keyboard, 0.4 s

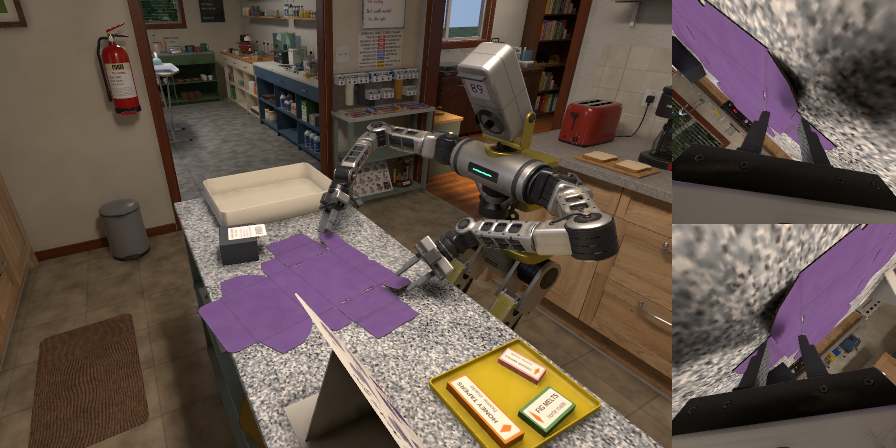R -44 645 1187, -33 62 -71, 51 -52 -68, 40. L 179 645 895, -77 62 -13, 53 51 -68, 40. Base. Camera 1529, 0 47 88, 100 1 0

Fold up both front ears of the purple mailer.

R> f5 k1 L> f5 w1 j1
